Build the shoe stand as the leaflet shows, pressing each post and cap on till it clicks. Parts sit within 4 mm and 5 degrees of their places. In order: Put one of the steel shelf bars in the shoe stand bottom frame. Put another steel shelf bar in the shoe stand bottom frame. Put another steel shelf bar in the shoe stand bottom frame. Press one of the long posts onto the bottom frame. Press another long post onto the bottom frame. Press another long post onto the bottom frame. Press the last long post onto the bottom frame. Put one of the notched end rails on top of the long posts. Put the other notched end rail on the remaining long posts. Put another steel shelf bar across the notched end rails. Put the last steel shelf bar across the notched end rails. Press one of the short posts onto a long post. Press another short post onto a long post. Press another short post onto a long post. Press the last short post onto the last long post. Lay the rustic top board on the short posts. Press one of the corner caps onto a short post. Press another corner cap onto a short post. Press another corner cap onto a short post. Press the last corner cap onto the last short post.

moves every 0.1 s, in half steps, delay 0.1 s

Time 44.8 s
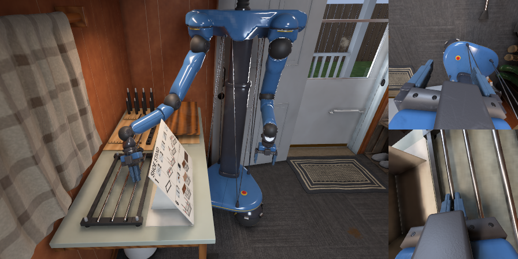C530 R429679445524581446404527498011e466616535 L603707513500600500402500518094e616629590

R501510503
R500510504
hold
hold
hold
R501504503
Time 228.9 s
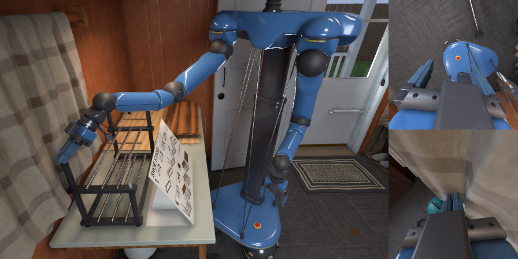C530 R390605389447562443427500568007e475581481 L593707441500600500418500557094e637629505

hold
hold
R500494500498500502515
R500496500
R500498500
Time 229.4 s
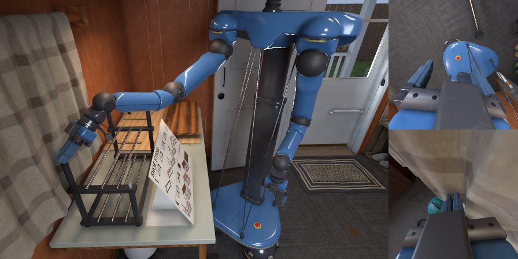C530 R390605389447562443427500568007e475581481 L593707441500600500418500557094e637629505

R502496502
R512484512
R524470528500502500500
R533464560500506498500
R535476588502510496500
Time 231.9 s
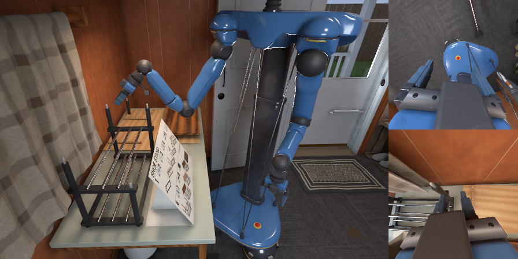C530 R396607515433573487483502598036e486625532 L593707441500600500418500557094e637629505

R479526604502518506500
R477526604502516506500
R479528606502516506500
R479530606502518506500
R479530604502518506500
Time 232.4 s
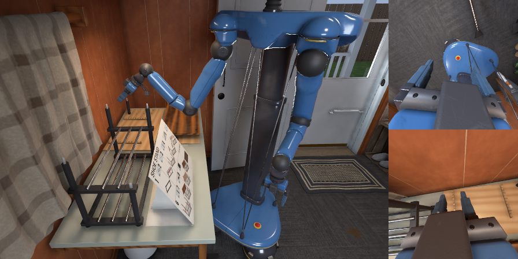C530 R390615544428569499499500600036e491628543 L593707441500600500418500557094e637629505

R479528604502516506500
R479530604500516504500
R481530604500518504500
R481530604502518506500
R483530604502518506500
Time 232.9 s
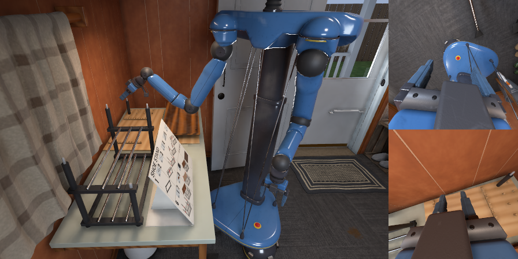C530 R384623574425566511515500599036e493629551 L593707441500600500418500557094e637629505

R485530604502518504500
R485530604502516504500
R485532604500516502500
R487532604500518502500
R489532604502518502500
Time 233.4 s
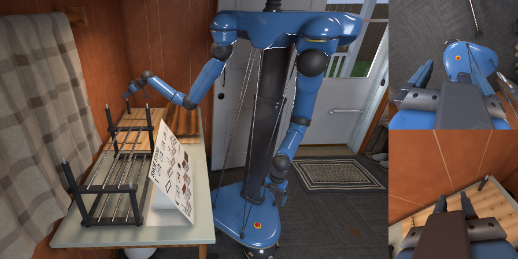C530 R379633603426563524530500595036e491626559 L593707441500600500418500557094e637629505

R491532604502518502500
R493532602502518502500
R493530594500516502500
R495522570500512502500
R498514542
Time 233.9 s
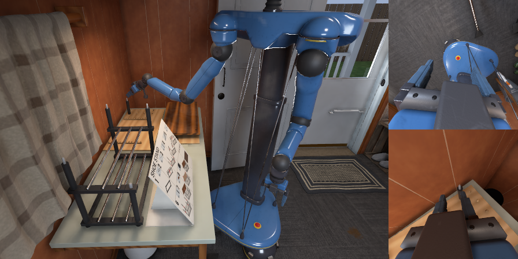C530 R377642631430562535545500589036e486621569 L593707441500600500418500557094e637629505

R500508520500504500500
R498502510
hold
hold
hold
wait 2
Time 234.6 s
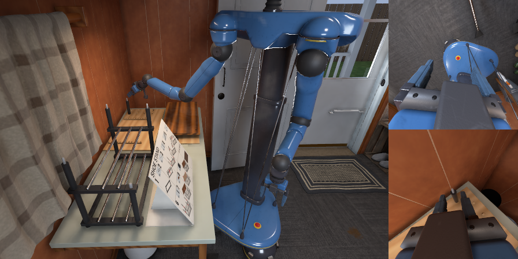C530 R376643635430562537547500588036e485619572 L593707441500600500418500557094e637629505

R486514506
R470528512
R462534516
R462534518
R468528516
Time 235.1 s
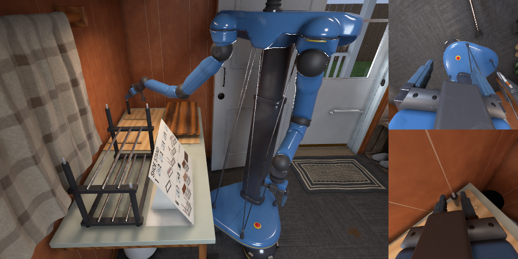C530 R370650638431562537547500588036e480614574 L593707441500600500418500557094e637629505

R478520512
R490510506
R498502502
hold
R500498500502500498464
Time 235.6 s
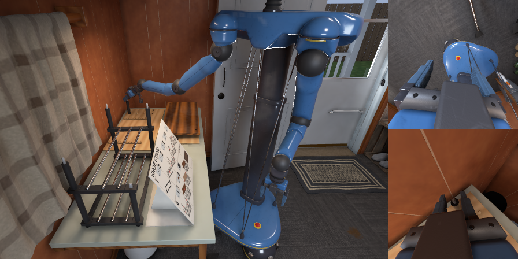C530 R366654640430562537547500588036e474608577 L593707441500600500418500557094e637629505

hold
R500500500500500500500
hold
hold
R500498500
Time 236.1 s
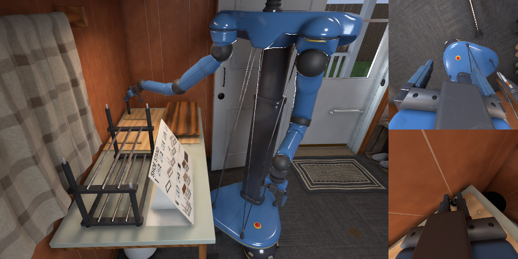C530 R366654640431562538547499588012e474608577 L593707441500600500418500557094e637629505

hold
hold
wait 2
R500478500
R502456496
R512448472500498500500
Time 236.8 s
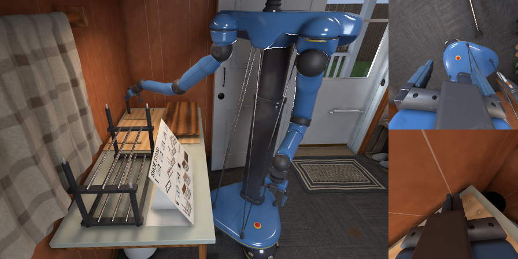C530 R365652640431562538547500588007e474608577 L593707441500600500418500557094e637629505

R522446446500496500500
R531450424500496500500
R537456408500494500500
R539462402500494500500
R539462404500494500500
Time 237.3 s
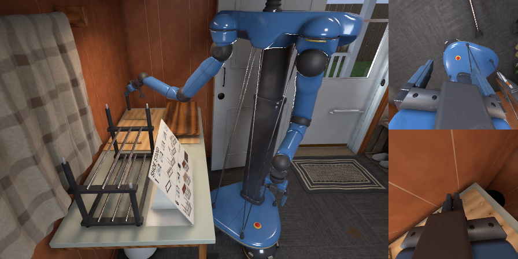C530 R372638624430562535544500590007e483619568 L593707441500600500418500557094e637629505

R539462404500494500500
R539462404500492500500
R537462404500492500500
R537462404500494500500
R537464402500494500500
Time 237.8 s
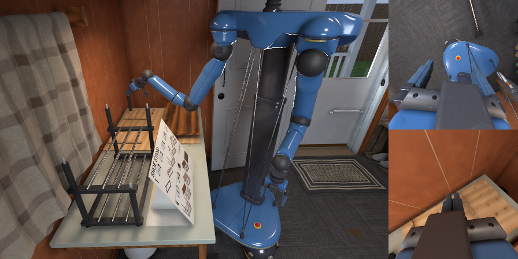C530 R383627598428562531539499592007e493628556 L593707441500600500418500557094e637629505

R537464402500494498500
R537466400498494498500
R535466400498492500500
R533466400500492500500
R533468400500494500500
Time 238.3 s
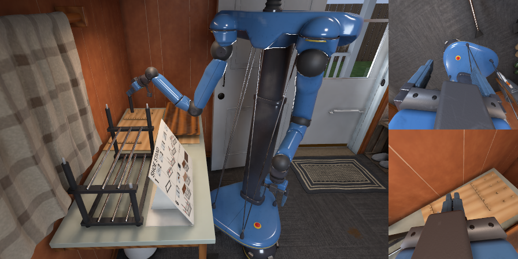C530 R394617571426562526533500594007e499631547 L593707441500600500418500557094e637629505

R533470398500494500500
R533470396500492500500
R533472396500492500500
R531474396500494500500
R529474396500494500500
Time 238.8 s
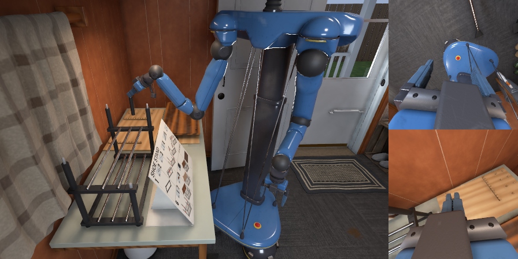C530 R404609543424562522527499596007e501632538 L593707441500600500418500557094e637629505

R529472396500494500500
R529474396500492500500
R529478396500492498500
R527478394498494500500
R527478394498494500500
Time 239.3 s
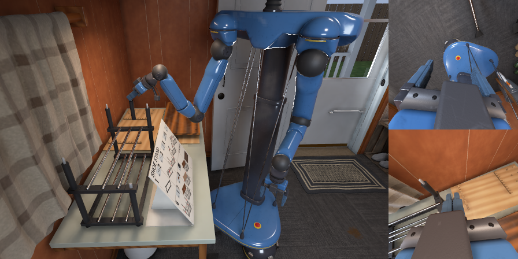C530 R413601514423562517522499598007e499630525 L593707441500600500418500557094e637629505

R527480396500494500500
R527480396500492500500
R527482394500492500500
R525484394500494500500
R525486394498494500500
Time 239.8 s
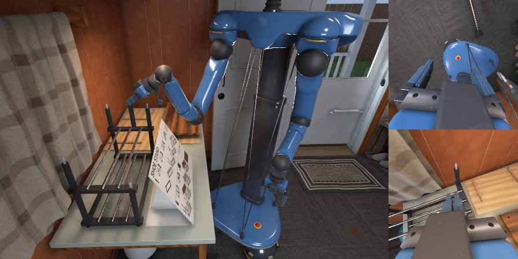C530 R421596484422562513516499599007e499625509 L593707441500600500418500557094e637629505

R525488394498492500500
R523490394500492500500
R521492394500494500500
R521492392500494500500
R521494392500492500500
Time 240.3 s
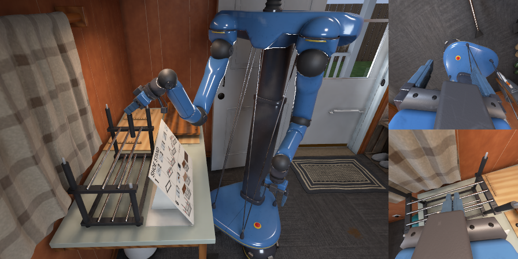C530 R427593455422562508510499599007e501617494 L593707441500600500418500557094e637629505

R521498392498492500500
R519500392498492500500
R517500392500492500500
R517500392500492500500
R519500390498492500500
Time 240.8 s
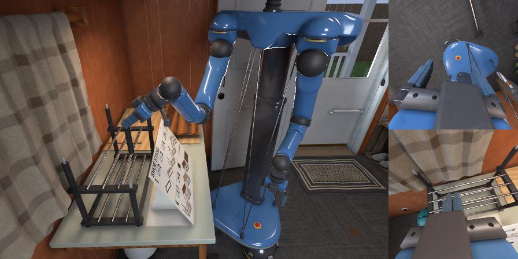C530 R433593424422562504504499600007e504606479 L593707441500600500418500557094e637629505

R519502392498492500500
R515504398498494500500
R513508410498494500500
R508516442
R504524474
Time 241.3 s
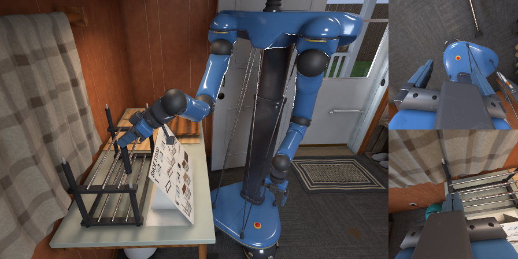C530 R438594396421562499499500600007e507590466 L593707441500600500418500557094e637629505

R500520492500498500500
R498512500
hold
R500502500
hold
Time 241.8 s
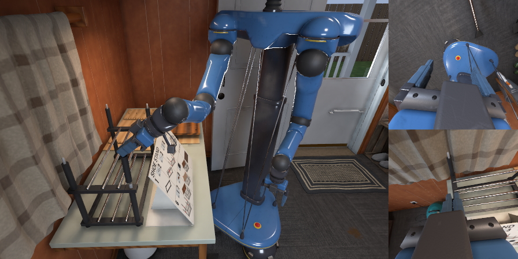C530 R439598392421562498497500600007e508589465 L593707441500600500418500557094e637629505

R500498500
hold
hold
hold
R502508500
R502516500
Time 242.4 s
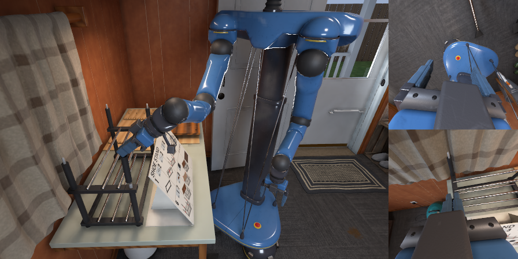C530 R439598392421562498497500600007e508588465 L593707441500600500418500557094e637629505

R502516500
R500514500
R500516502
R500520502
R500524500502500498500
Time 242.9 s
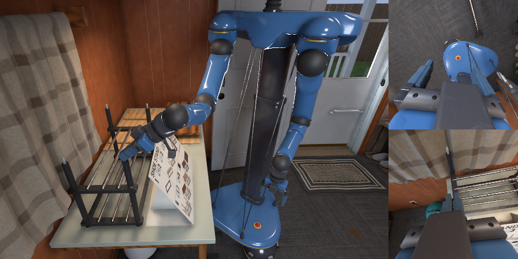C530 R439603392421562498497500600007e508590466 L593707441500600500418500557094e637629505

R500526500504500496500
R500532500504500494500
R498540500506500494500
R498542500506500492500
hold
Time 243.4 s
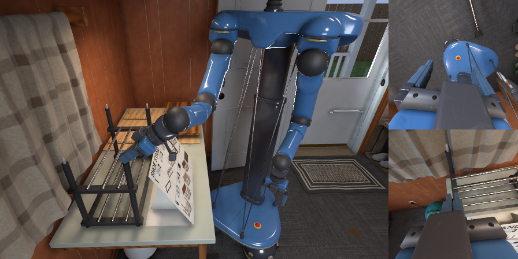C530 R440605392421561499497499600007e508590466 L594706442500600500418500557094e637629505

hold
R496528500504500492500
R496516502502500494500
R496504502500500496500
R498496502498500498500
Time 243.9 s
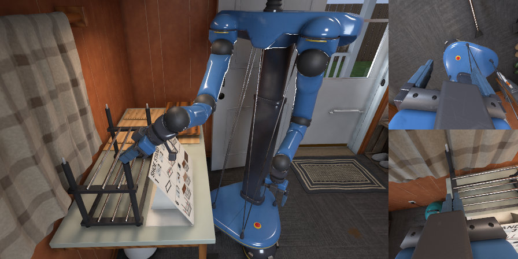C530 R439605392421562498497499600007e508590466 L593707441500600500418500557094e637629505

R498494502498500500500
hold
hold
R498496500500500500529
R498500500
hold
